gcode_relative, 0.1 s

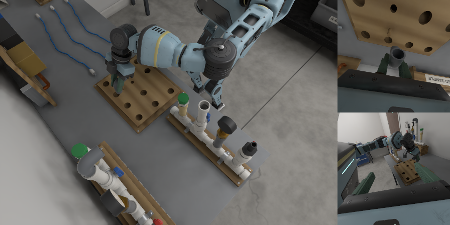R 392 -231 1147, 20 96 -18, 98 -21 -1, 110. L 656 80 952, 45 5 -89, -10 99 0, 26. Base. Camera 754 592 1637, -24 -38 -89, -79 61 -5

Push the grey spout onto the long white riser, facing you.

T2 G91 G1 X-8.6 Y17.9 Z14.1 A0.0 B0.0 C0.0 S0.9
